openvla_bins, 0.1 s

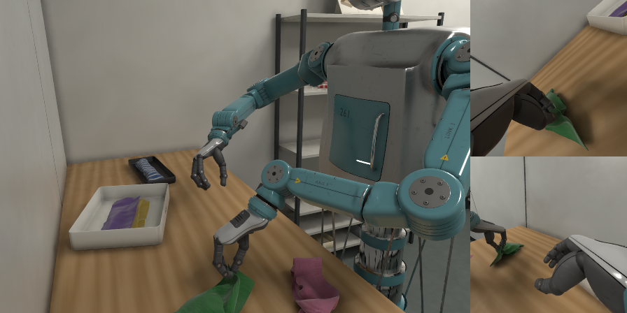R -58 74 1013, 27 92 -28, -84 9 -53, 36, tips 15 21 124, 21 72 125, 4 72 125. L -8 242 780, -2 96 27, 91 -9 40, 0, tips 16 -42 123, 20 -56 125, 4 -54 124. Base. Camera 532, -2 -96 -29

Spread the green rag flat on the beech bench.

127 127 128 125 127 125 96 128 128 128 128 128 128 128 128 128 127 118 125 127 129 131 0 128 127 128 128 128 128 128 128 128 128 128 128
